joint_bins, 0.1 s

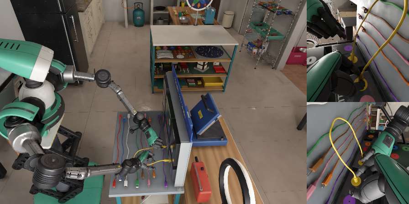R joints 99 54 -126 87 9 12 15, 623 -218 864, 76 2 -65, -1 100 1, 16, tips 15 25 125, 15 69 125, 6 44 74, -10 40 66, -22 39 60. L joints 91 6 -122 56 16 -2 26, 682 -80 847, 78 -3 -63, 3 100 0, 2, tips 16 -35 124, 16 -59 126, 6 -45 63, -10 -43 56, -22 -42 50. Torso joints 263. Base. Camera 569 -889 1840, 5 78 -62, 100 -5 2

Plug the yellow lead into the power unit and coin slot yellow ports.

128 128 128 128 128 128 128 43 128 128 128 128 128 128 128 128 128 128 128 128 128 128 128 128 126 127 125 129 130 129 0 128 128 128 128 128 128 128 128 128 128 128 128 128 128 128 128 128 128 128
